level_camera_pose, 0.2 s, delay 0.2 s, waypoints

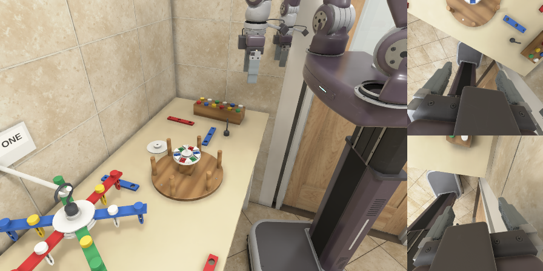R 368 345 1150, 0 100 0, 3 0 100, 94. L 151 266 750, 0 100 0, 3 0 100, 94. Base. Camera 1465, 0 56 83, 100 -1 0
R592586538500600500503500600094 L538567437500600500503500600094 B500500500

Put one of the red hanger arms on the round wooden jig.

R590590534
